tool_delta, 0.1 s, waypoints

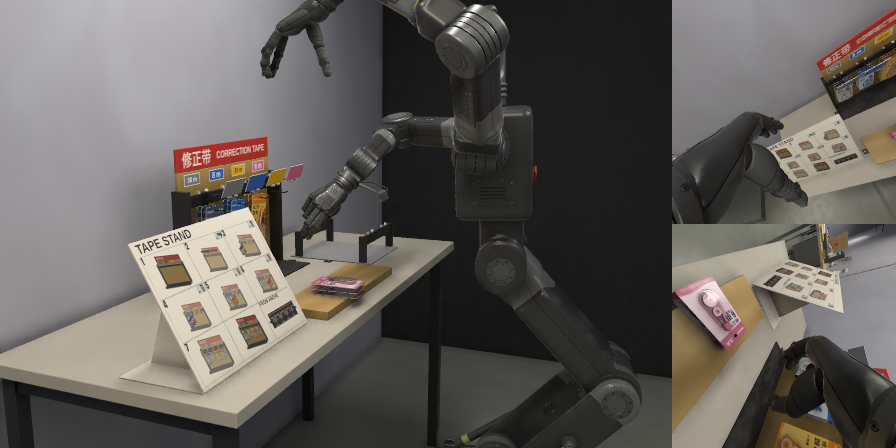R -64 382 1851, -52 82 23, -40 1 -92, 47, tips 15 16 124, 23 78 126, 7 78 126, -10 40 66, -21 39 60. L -74 -25 1453, 0 100 0, 97 0 -26, 96, tips 15 12 123, 21 -106 124, 4 -106 125, -13 -107 122, -28 -104 102. Base. Camera 542, 0 19 98, 100 1 0

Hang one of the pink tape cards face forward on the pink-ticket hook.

R547531488500528501501t500500500i500500500r500500499l501500500 L500500500500500500500 B500500500
